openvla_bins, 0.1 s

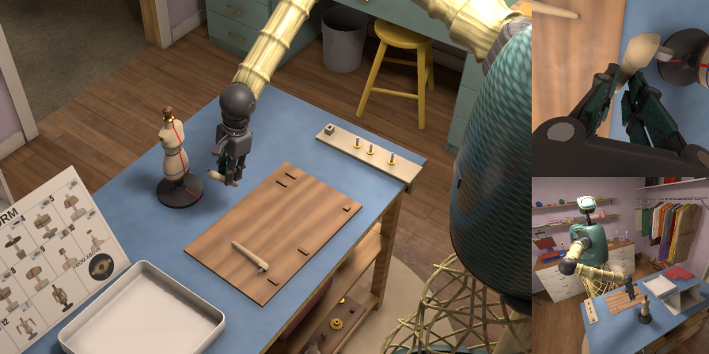R -93 -9 1757, -11 73 67, -65 -56 50, 16. Base. Camera 1400, -2 -69 -72

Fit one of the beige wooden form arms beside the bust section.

120 129 124 123 133 144 0 128 128 128
